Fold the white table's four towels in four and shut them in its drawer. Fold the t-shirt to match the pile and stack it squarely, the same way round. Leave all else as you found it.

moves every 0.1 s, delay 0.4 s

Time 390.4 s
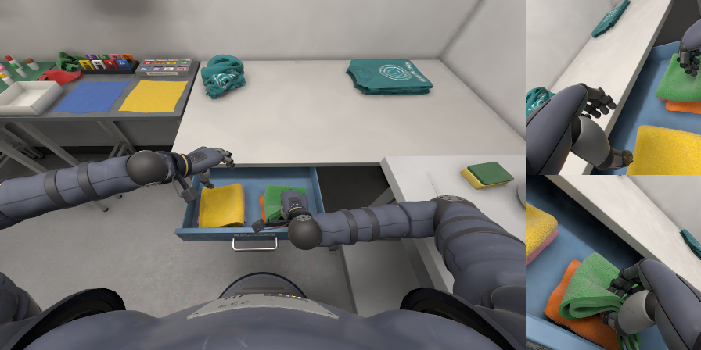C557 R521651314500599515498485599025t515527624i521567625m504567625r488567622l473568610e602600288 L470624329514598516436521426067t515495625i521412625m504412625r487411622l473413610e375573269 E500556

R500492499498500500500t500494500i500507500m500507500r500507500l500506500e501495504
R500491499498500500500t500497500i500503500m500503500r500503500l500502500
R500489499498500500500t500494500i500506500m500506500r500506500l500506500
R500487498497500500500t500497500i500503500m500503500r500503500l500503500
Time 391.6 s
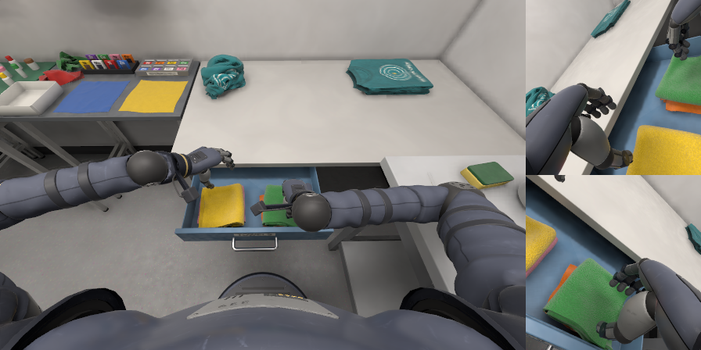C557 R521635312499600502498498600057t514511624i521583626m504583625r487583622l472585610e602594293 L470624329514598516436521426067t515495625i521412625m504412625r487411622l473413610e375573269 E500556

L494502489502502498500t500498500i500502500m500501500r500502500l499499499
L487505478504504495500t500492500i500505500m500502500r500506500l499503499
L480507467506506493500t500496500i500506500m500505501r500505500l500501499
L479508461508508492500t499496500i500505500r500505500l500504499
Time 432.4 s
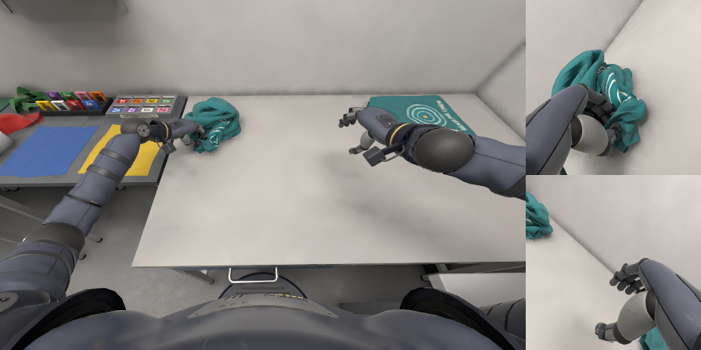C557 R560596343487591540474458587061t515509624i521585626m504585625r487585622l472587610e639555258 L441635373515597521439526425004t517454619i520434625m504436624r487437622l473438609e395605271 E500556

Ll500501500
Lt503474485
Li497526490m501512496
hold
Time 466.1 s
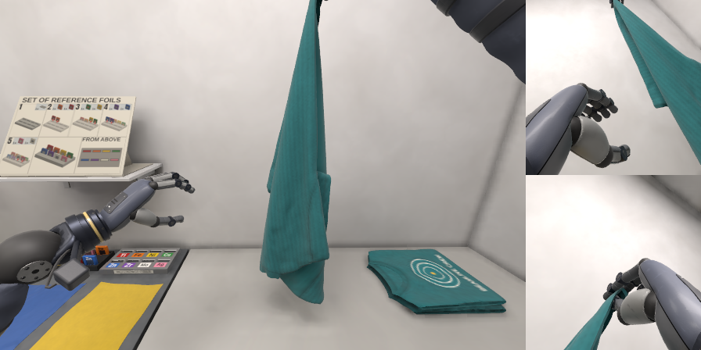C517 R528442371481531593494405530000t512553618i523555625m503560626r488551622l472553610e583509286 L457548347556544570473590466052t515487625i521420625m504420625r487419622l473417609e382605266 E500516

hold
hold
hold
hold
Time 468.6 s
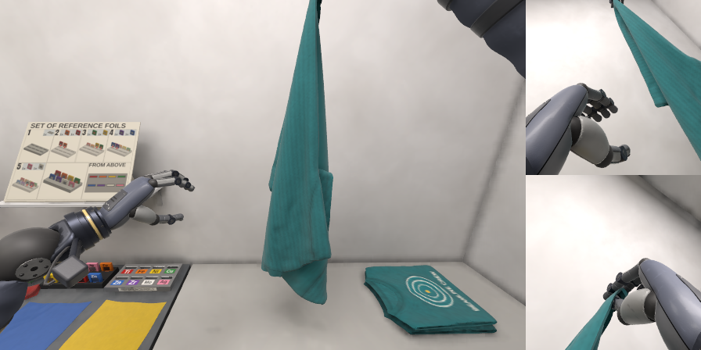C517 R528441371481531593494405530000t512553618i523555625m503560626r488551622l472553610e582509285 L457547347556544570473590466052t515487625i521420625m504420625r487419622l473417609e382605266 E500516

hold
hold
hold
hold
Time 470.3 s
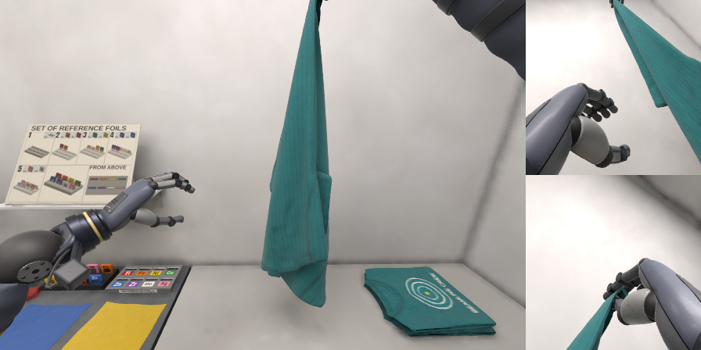C517 R528442371481531593494405530000t512553618i523555625m503560626r488551622l472553610e583509285 L457548347556544570473590466052t515487625i521420625m504420625r487419622l473417609e382605266 E500516

R498499499 L500505496502499499500
R495499497 L501511493503498498500
R492499495 L501516489504497497500
R490498494 L502520487506497497500
R490498494 L503522486506497496500
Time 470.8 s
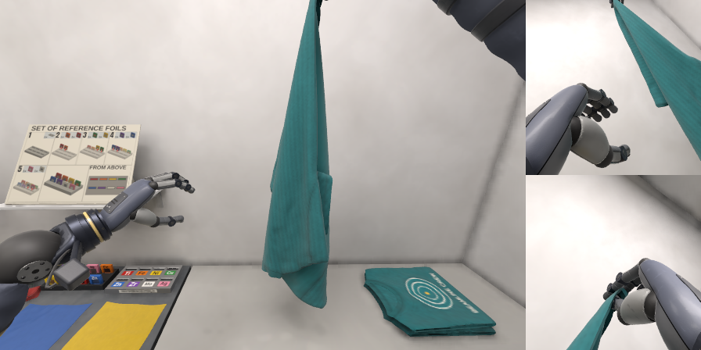C517 R528442371481531593494405530000t512553618i523555625m503560626r488551622l472553610e583509285 L457548347556543570473590466052t515487625i521420625m504420625r487419622l473417609e382605266 E500516

R490499495 L504521486506497496500
R491499495 L505521487506496496500
R492499495 L505521488506496496500
R491499495 L506520488506497496500
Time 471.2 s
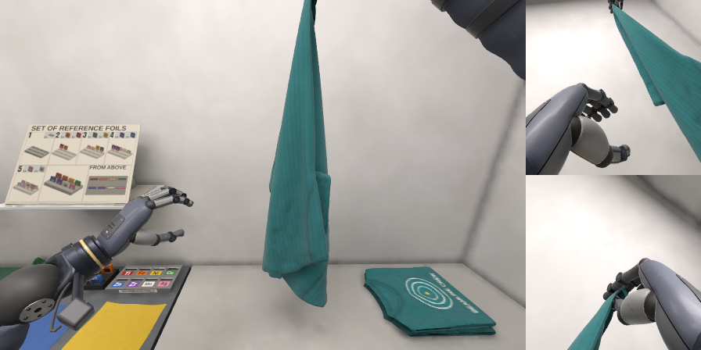C517 R525441369481531593494405530000t512553618i523555625m503560626r488551622l472553610e582508285 L458556342555535576479594472052t515487625i521420625m504420625r487419622l473417609e384614259 E500516

R490499495 L506520487506497497500
R490498495 L506520487506497497500
R491498495 L506520488506497496500
R492499495 L507519489506496496500
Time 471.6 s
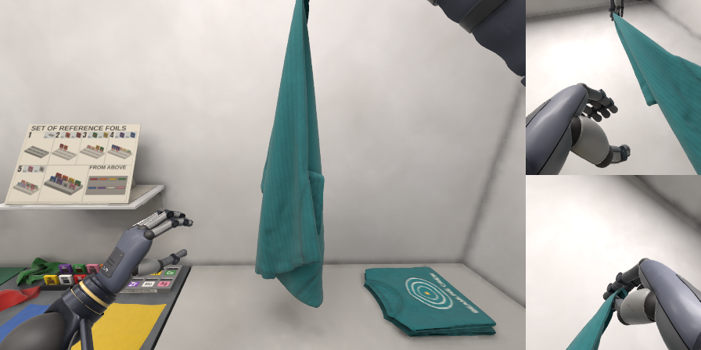C517 R521441367481531593494405530000t512553618i523555625m503560626r488551622l472553610e580507285 L460565337553525581486597480052t515487625i521420625m504420625r487419622l473417609e393628248 E500516

R492499495 L508519489506496496500
R492499495 L508519489506497496500
R491498495 L508519490506498497500
R490498495 L509519490506498497500
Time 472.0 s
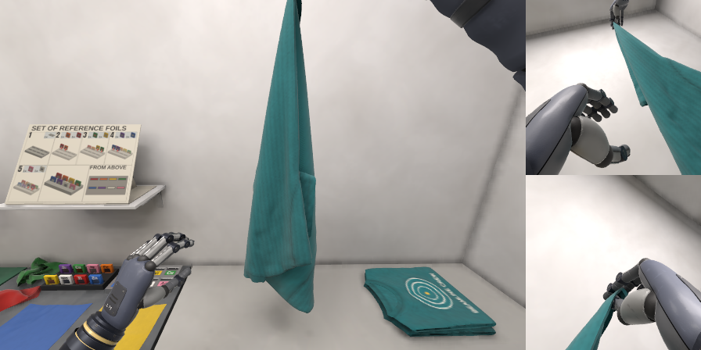C517 R517441366481531593494405530000t512553618i523555625m503560626r488551622l472553610e577506285 L462573332549514586492599488052t515487625i521420625m504420625r487419622l473417609e402637235 E500516

R490499495 L510519490507498497500
R491499496 L511518490507498497500
R493499496 L513517491507498497500
R493499496e496496496 L514517491507498496500
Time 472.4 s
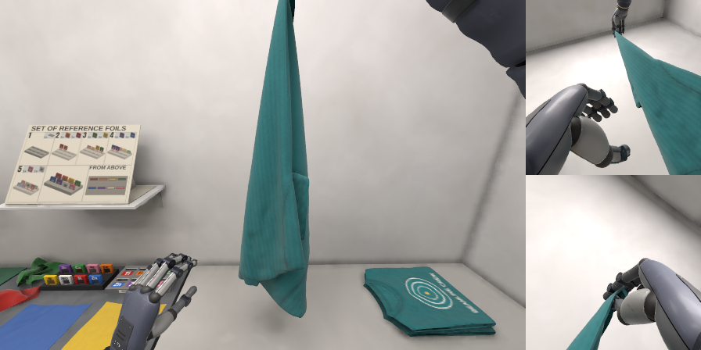C517 R513440363481531593494405530000t512553618i523555625m503560626r488551622l472553610e575505284 L466581327546503589498600498052t515487625i521420625m504420625r487419622l473417609e409641224 E500516

R492499496 L514518491507498497500
R492499495 L515518491506498497500
R491499495 L516517491506498497500
R491498496 L517516492507498497500
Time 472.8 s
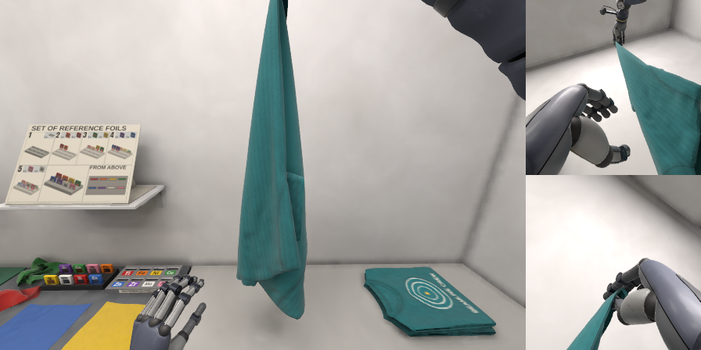C517 R509440362481531593494405530000t512553618i523555625m503560626r488551622l472553610e573505284 L471588323542491590503600509052t515487625i521420625m504420625r487419622l473417609e414643217 E500516

R492498496 L517516492507498497500
R492499496 L518516492507498497500
R493499496 L518515493507498497500
R494499497 L514512495505499498500
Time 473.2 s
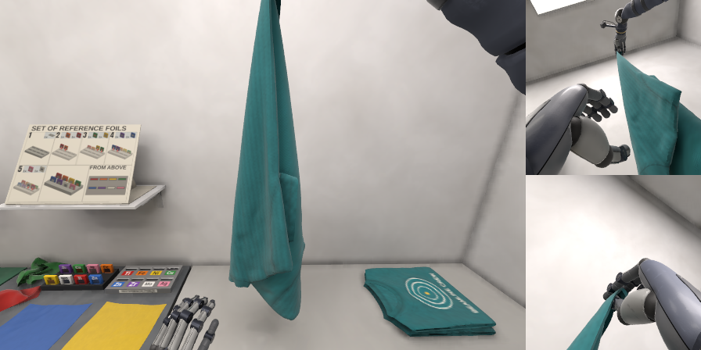C517 R505440360481531593494405530000t512553618i523555625m503560626r488551622l472553610e571503283 L477596319538479590507598519052t515487625i521420625m504420625r487419622l473417609e421645214 E500516

R496500498 L510508496503499498500
R498500499 L505504498
L502501499
hold
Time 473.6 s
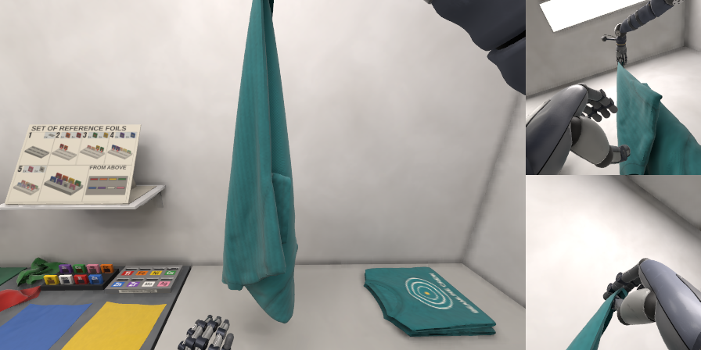C517 R502439358481531593494405530000t512553618i523555625m503560626r488551622l472553610e568502282 L485602316533468589511595530052t515487625i521420625m504420625r487419622l473417609e428647215 E500516

hold
hold
hold
hold
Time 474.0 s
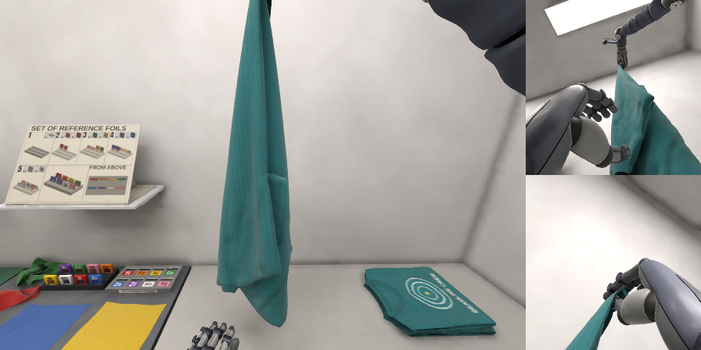C517 R501439358481531593494405530000t512553618i523555625m503560626r488551622l472553610e567502282 L487603315532466588512594532052t515487625i521420625m504420625r487419622l473417609e431648215 E500516

hold
hold
hold
hold
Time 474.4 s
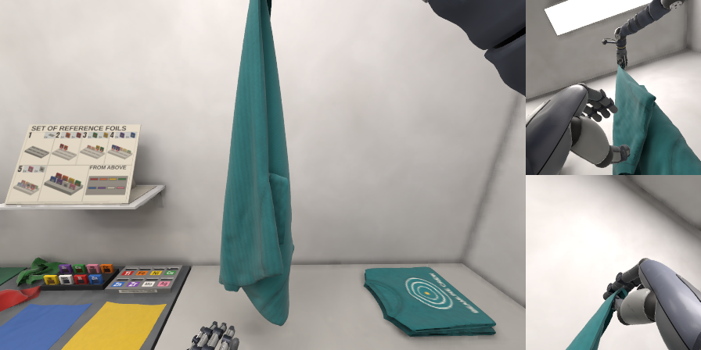C517 R501439358481531593494405530000t512553618i523555625m503560626r488551622l472553610e567502282 L487603315532466588512594532052t515487625i521420625m504420625r487419622l473417609e431648215 E500516

hold
hold
hold
hold
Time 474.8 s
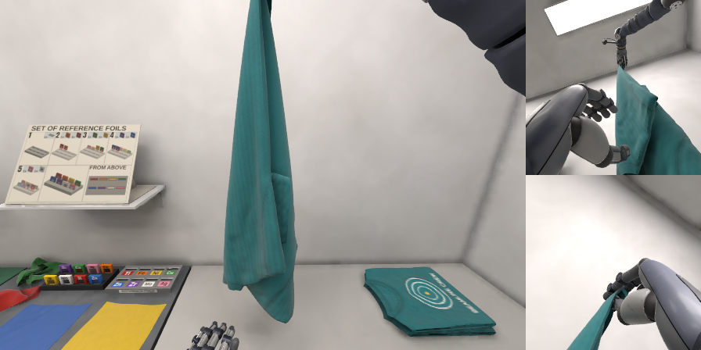C517 R501439358481531593494405530000t512553618i523555625m503560626r488551622l472553610e567502282 L487603315532466588512594532052t515487625i521420625m504420625r487419622l473417609e431648215 E500516

hold
hold
hold
hold
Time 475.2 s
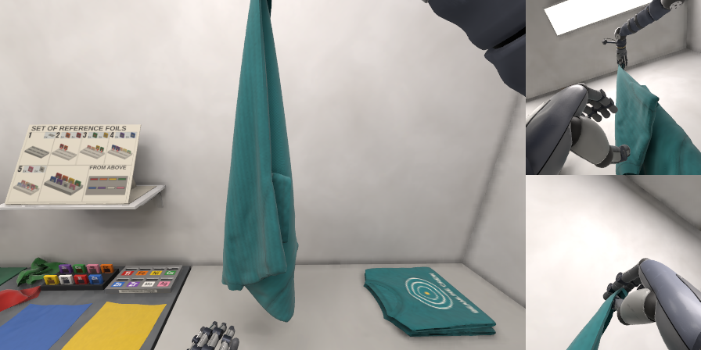C517 R501439358481531593494405530000t512553618i523555625m503560626r488551622l472553610e567502282 L487603315532466588512594532052t515487625i521420625m504420625r487419622l473417609e431648215 E500516

hold
hold
hold
hold
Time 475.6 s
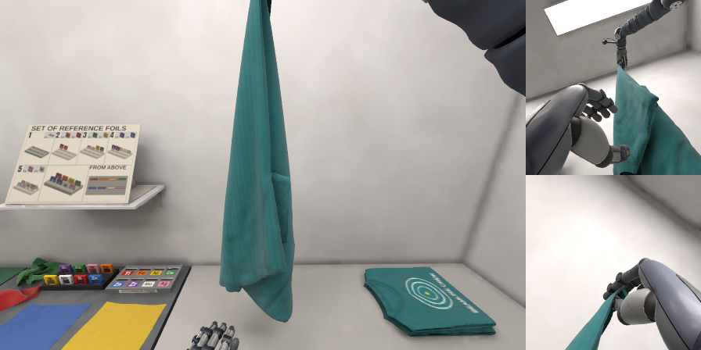C517 R501439358481531593494405530000t512553618i523555625m503560626r488551622l472553610e567502282 L487603315532466588512594532052t515487625i521420625m504420625r487419622l473417609e431648215 E500516

hold
hold
L504497501502500500500
L508493502504500499500t500499500l500501500
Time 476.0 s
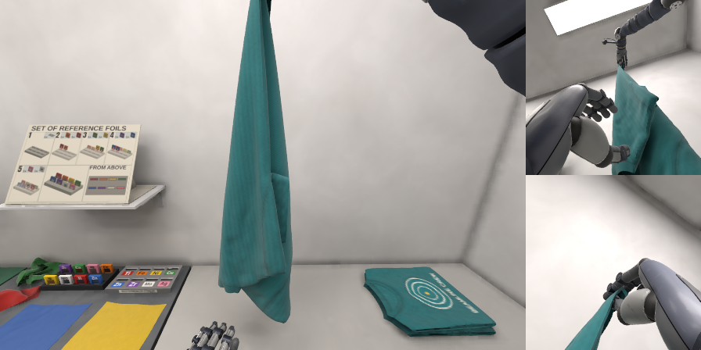C517 R501439358481531593494405530000t512553618i523555625m503560626r488551622l472553610e567502282 L487603315532466588512594532052t515487625i521420625m504420625r487419622l473417609e431648215 E500516

L511490503505499498500e505504516
L513488504505499498500r500501500e504504521
L513488506506499498500e508504520
L512487506506499498500t500499500e513503519
L512487506506499498500i500501500m500501500e514503517
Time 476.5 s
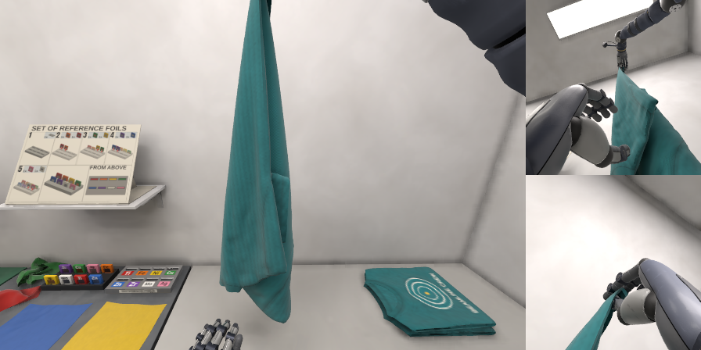C517 R501439358481531593494405530000t512553618i523555625m503560626r488551622l472553610e567502282 L489601316532462587513593535051t515487625i521420625m504420625r487419622l473417609e432648217 E500516

L511488507506499498500m500500501l500501500e514502518
L509488509506498498500m500501500e514501519
L508488510506498498500t500499500r500501500
L508488512506499498500i500501500m500501500
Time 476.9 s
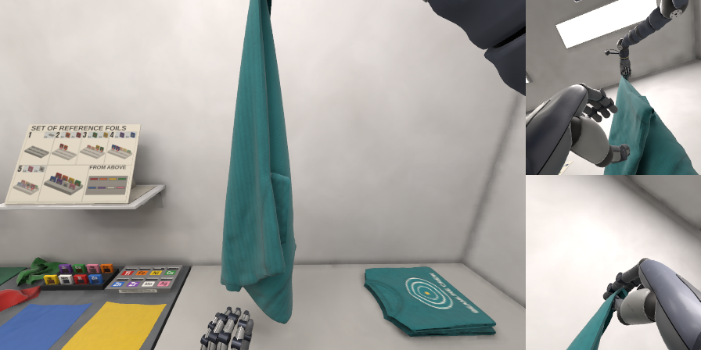C517 R501439358481531593494405530000t512553618i523555625m503560626r488551622l472553610e567502282 L494596318529454584515589544051t515486625i521420625m504420625r487420622l473418609e436650225 E500516

L507488513506499498500l500501500
L506488513506499498500t500495499i500503500m500501500r500501500
L506488512506499498500t500499500i500501500
L504487511505499498500e504496523
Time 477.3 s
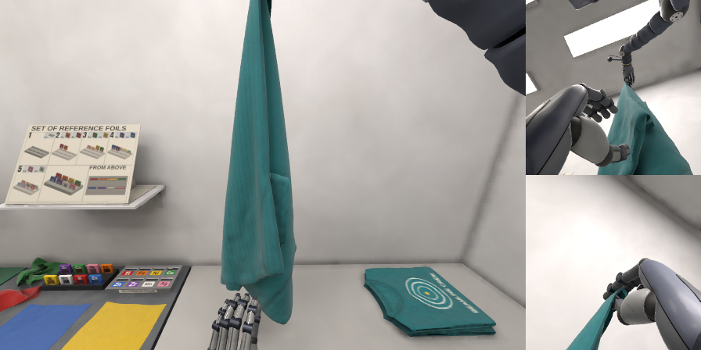C517 R501439358481531593494405530000t512553618i523555625m503560626r488551622l472553610e567502282 L498590322525445580516584552049t515485625i521421625m504421625r487420622l473419609e442650234 E500516

L503485509503499499500t500502500e497496522
L502483507e498497516
L501482505
L500481503
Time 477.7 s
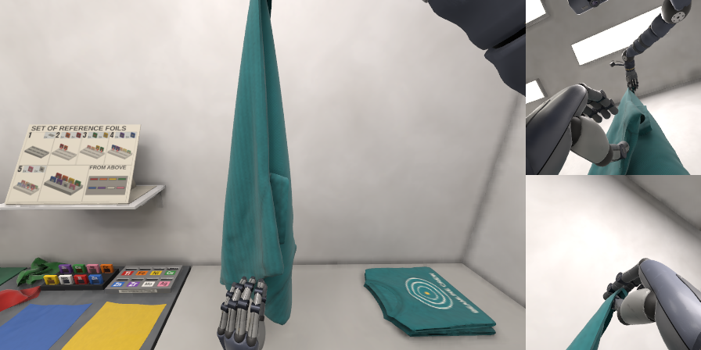C517 R501439358481531593494405530000t512553618i523555625m503560626r488551622l472553610e567502282 L501584328522437574518577561046t515483624i521423625m504422625r487421622l473419609e447649247 E500516

L500482501
L500486500
L500490499
L500495499
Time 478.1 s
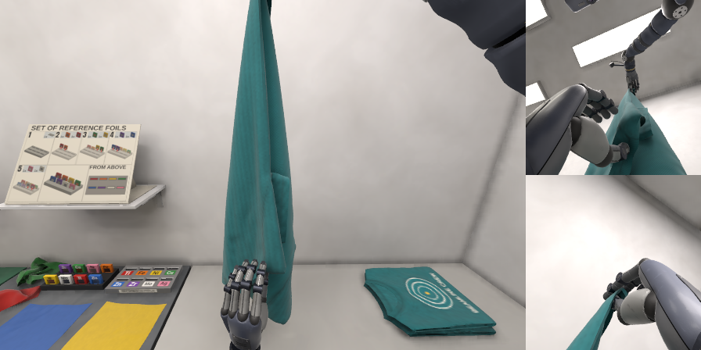C517 R501439358481531593494405530000t512553618i523555625m503560626r488551622l472553610e567502282 L501577331522436574518577561047t515484624i521422625m504422625r487421622l473419609e447648251 E500516

hold
hold
L500500500
hold
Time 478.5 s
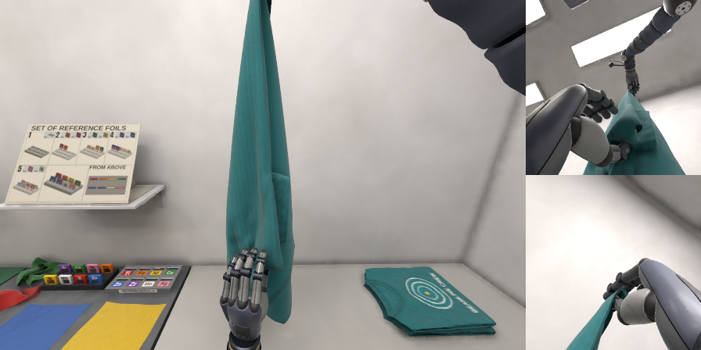C517 R501439358481531593494405530000t512553618i523555625m503560626r488551622l472553610e567502282 L501571331522436574518577561047t515484624i521422625m504422625r487421622l473419609e448648253 E500516

hold
hold
hold
hold
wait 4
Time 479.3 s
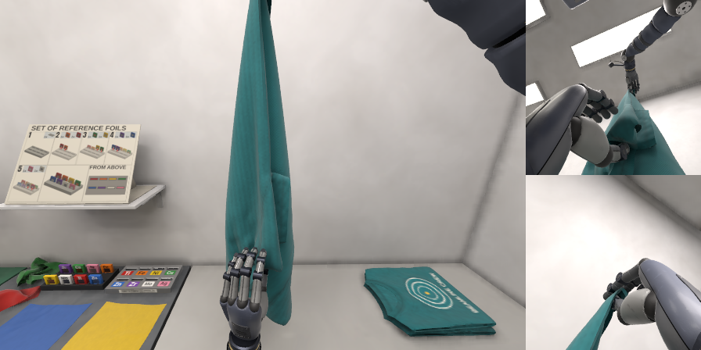C517 R501439358481531593494405530000t512553618i523555625m503560626r488551622l472553610e567502282 L501571331522436574518577561047t515484624i521422625m504422625r487421622l473419609e448647253 E500516

hold
hold
hold
hold
Lt500499500i500501500r500505500l500505500
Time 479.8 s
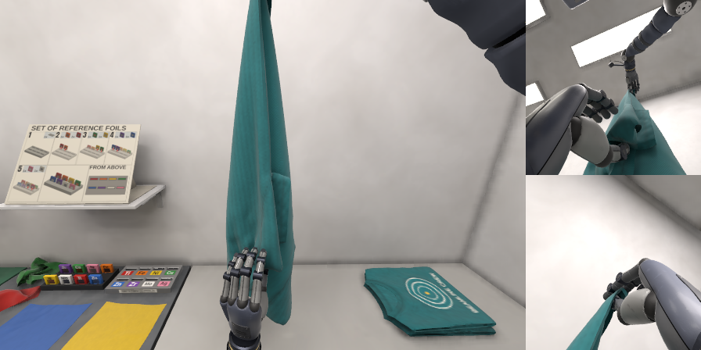C517 R501439358481531593494405530000t512553618i523555625m503560626r488551622l472553610e567502282 L501571331522436574518577561047t515484624i521422625m504422625r487421622l473419609e448647253 E500516

L500500501t501491499i500505499m500502499r500506500l500506500
Lt500497500i500503500m500503500r500503500l500502500
L500500501t500496500i500505500m500505500r500504500l500504500
L500501501t500498501
Li500505500m500504500r500505500l500505500
Lt500496500i500505500m500504500r500504500l500504500
L501500501t500495500m500504500r500505500l500505500
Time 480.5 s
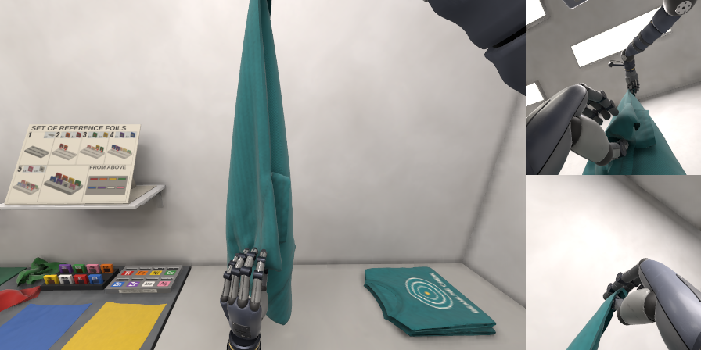C517 R501439358481531593494405530000t512553618i523555625m503560626r488551622l472553610e567502282 L501571331522436574518577561039t515480624i521426625m504424625r487426622l473424609e448647253 E500516

L501501501t500495500i500504500m500504500
Lt500495500i500505500m500504500r500505500l500505500
L500501500t500495500m500504500
L500501501t500495500i500505500m500504500r500505500l500505500
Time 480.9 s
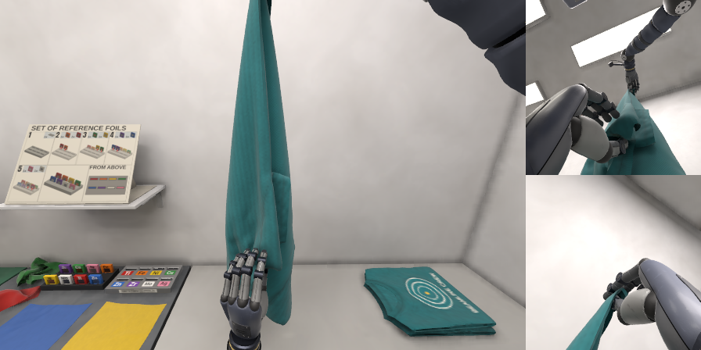C517 R501439358481531593494405530000t512553618i523555625m503560626r488551622l472553610e567502282 L501572332522436574518577561031t515477625i521432625m504429625r487431622l473429609e448647254 E500516

Lt500495500i500504500m500504500
L500500501t500495500i500505500m500504500r500505500l500505500
Lt500495500i500504500m500504500
L500500501t500495500i500505500m500504500r500506500l500505500
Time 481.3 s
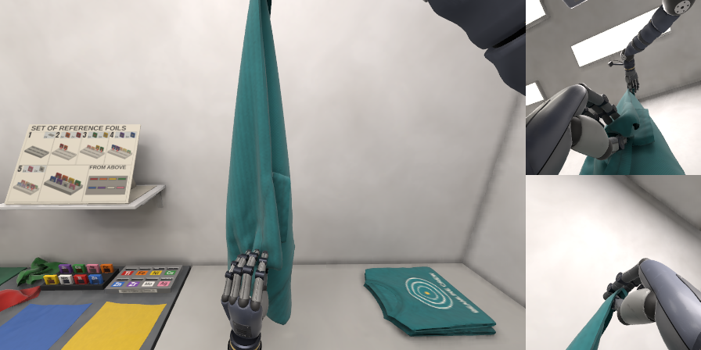C517 R501439358481531593494405530000t512553618i523555625m503560626r488551622l472553610e567502282 L502572332522436574518577561020t515471625i521437625m504434625r487437622l473435609e448647254 E500516

Lt500495500i500505500m500504500r500506500l500505500
L500501501t499495500i500506500m500505500r500506500l500505500
Lt500494499i500506499m500505500r500506500l500505500
Lt500493499i500507499m500505500r500506500l500505500
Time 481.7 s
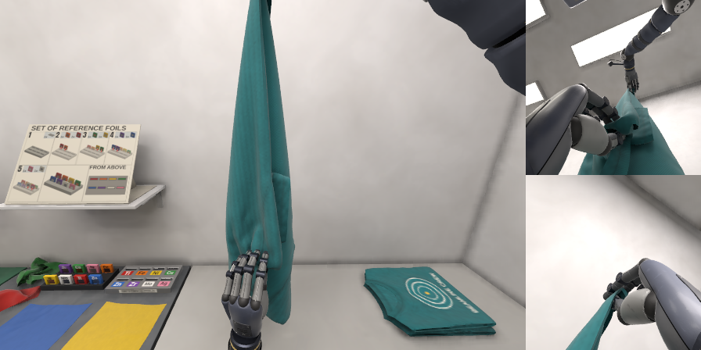C517 R501439358481531593494405530000t512553618i523555625m503560626r488551622l472553610e567502282 L502572333522436574518577561010t516465625i521442625m504439625r487442622l473440609e448647254 E500516

Lt500492499i500507498m500505500l500505500
Lt500497499i500507498m500506500l500504500
Li499504499m500506500
Li499503499m500507499
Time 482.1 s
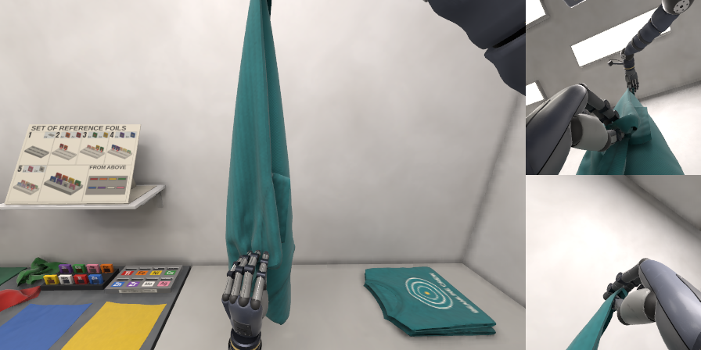C517 R501439358481531593494405530000t512553618i523555625m503560626r488551622l472553610e567502282 L502573333522436574518577561002t515462625i521446626m504444625r487449622l473446609e449647254 E500516

Lt502480494i499509497m501504497
Lt504464484i498518492m501508494
Lt507450472i497524487m501512492
hold
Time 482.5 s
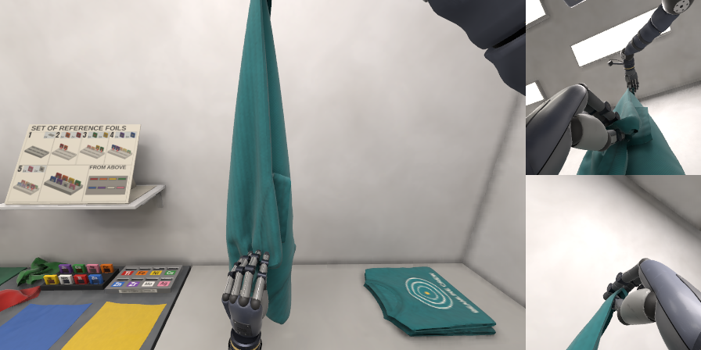C517 R501439358481531593494405530000t512553618i523555625m503560626r488551622l472553610e567502282 L502573333522436574518577561001t515464626i521448626m504449627r487452622l473450609e448647255 E500516

Lt506453472
hold
hold
hold
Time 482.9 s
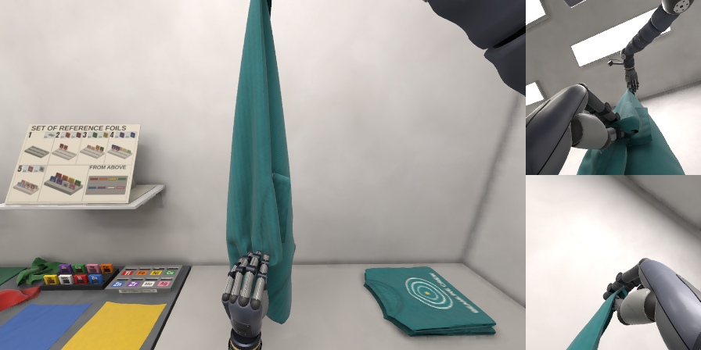C517 R501439358481531593494405530000t512553618i523555625m503560626r488551622l472553610e567502282 L502573333522436574518577561000t516461625i522448626m507448626r487452622l473451609e448647254 E500516

hold
hold
hold
hold
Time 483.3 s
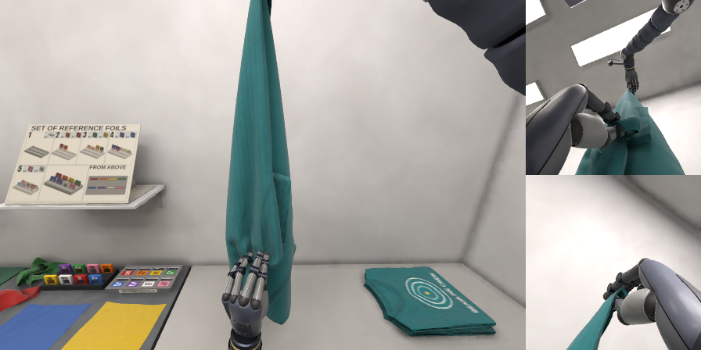C517 R501439358481531593494405530000t512553618i523555625m503560626r488551622l472553610e567502282 L502573333522436574518577561000t516460625i522448626m509448626r487453622l473451609e448647254 E500516

R502500499 L495499498498501501500
R504500499 L489498497495502502500
R507500499 L482497495493503503500
R510501499499500500500 L478496494491504504500
R512502499 L477495495490504504500
R512502500499500500500 L477493496490504504500
R514503500 L478492497490504504500
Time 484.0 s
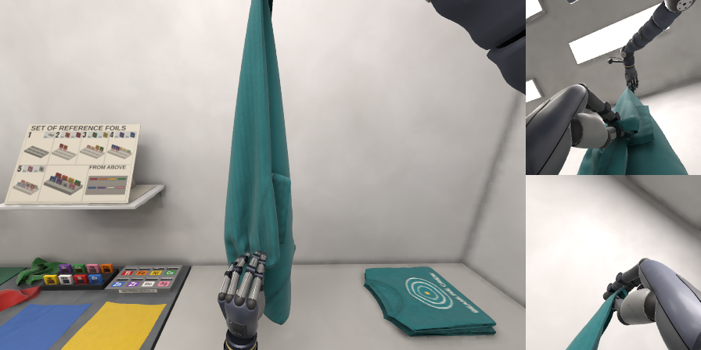C517 R502439358481531593494405530000t512553618i523555625m503560626r488551622l472553610e568502282 L499572333524439576517579558000t516460625i522448626m509448626r487453622l473451609e446648252 E500516

R515504500499500500500e515502498 L478492497489503504500
R516504500e516502497 L477491498490503504500
R516504499499499500500 L477490498490504504500
R516505499 L477489498490504504500
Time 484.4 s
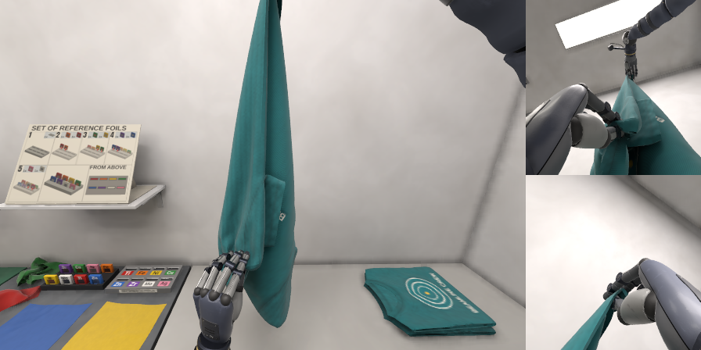C517 R507440358481532593494405531000t512553618i523555625m503560626r488551622l472553610e572503282 L490571331532453582515588545000t516460625i522448626m509448626r487453622l473451609e436649245 E500516

R517505500499500500500 L477489499490504504500
R518505500498500499500 L476488500490504505500
R519506499496500499500 L475486501491504505500
R522507499496500499500 L474483503491504505500
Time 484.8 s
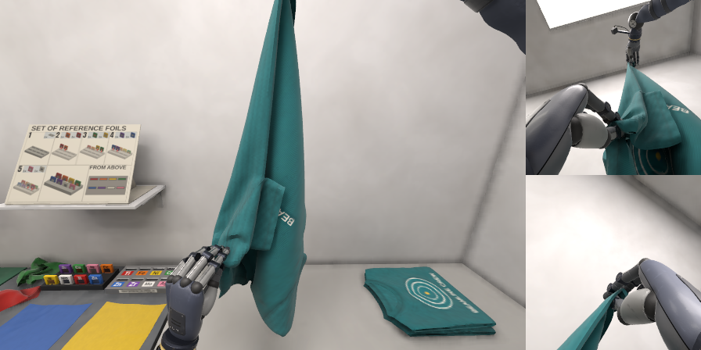C517 R514443358481533592494406533000t512553618i523555625m503560626r488551622l472553610e581505282 L479567330540470587511596527000t516460625i522448626m509448626r487453622l473451609e426647239 E500516

R523509498496500499500 L474480505491504506500
R526510498496500499500e520506494 L474478507491504506500
R527510497496500499500e521506493 L473476509491504506500
R527511497495500500500e520508494 L473473509491505506500
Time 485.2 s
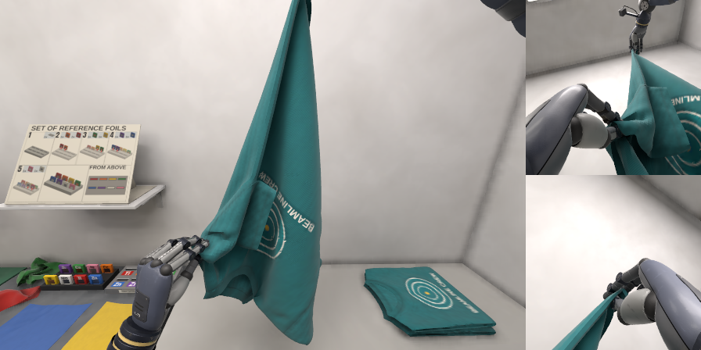C517 R521445358481536591493407535000t512553618i523555625m503560626r488551622l472553610e586507282 L470563330547485587506599514000t516460625i522448626m509448626r487453622l473451609e418645240 E500516

R526513497495500500500e520509495 L475472510491505506500
R526514497496500499500 L477471511492504505500e458453514
R526514498496500499500 L480471511492504505500e461449510
R525515499495500499500 L484471510492504506500e464445507
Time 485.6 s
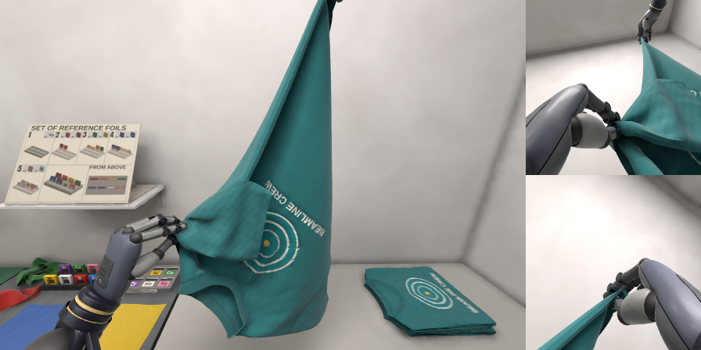C517 R532450357482541589491409540000t512553618i523555625m503560626r488551622l472553610e594510280 L459554333553502585498600500000t516460625i522448626m509448626r487453622l473451609e403636247 E500516

R524515499495500499500 L487471510492504506500e472447507
R522516500495500499500 L488471510493504505500e483456511
R521518500495500499500 L490471511493503505500e493466518
R520520501495500499500 L491470512494503506500
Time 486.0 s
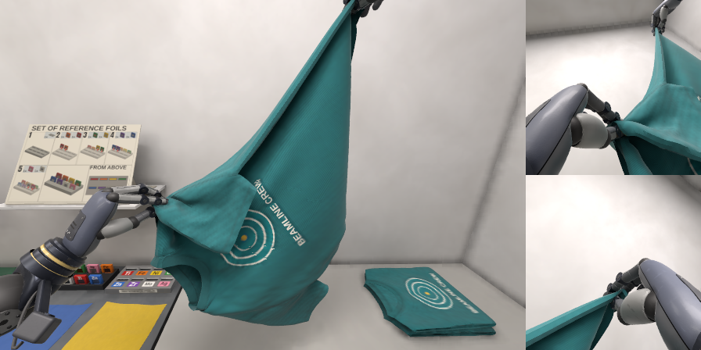C517 R544456357482547586491412546000t512553618i523555625m503560626r488551622l472553610e604515278 L449542337559517579489599487000t516460625i522448626m509448626r487453622l473451609e382614253 E500516

R520522501495500499500 L492469512494503506500
R520524501495500499500 L493468511494503506500
R520524500495500499500 L493467511495502506500
R519525500495500499500 L494466512495502505500
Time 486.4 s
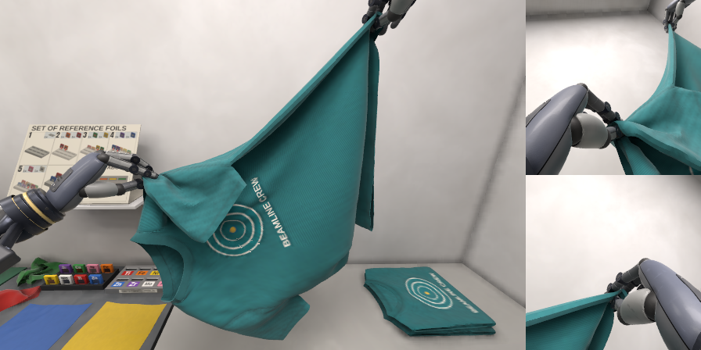C517 R555465357483554582489416553000t512553618i523555625m503560626r488551622l472553610e612521276 L443528343561533572478594475000t516460625i522448626m509448626r487453622l473451609e374592261 E500516

R518527500495500499500 L495465512494503505500
R517529500495500499500 L496464513494503506500
R516529500495500499500e514514490 L497465513495502506500
R513522500496500499500 L499471509496502504500
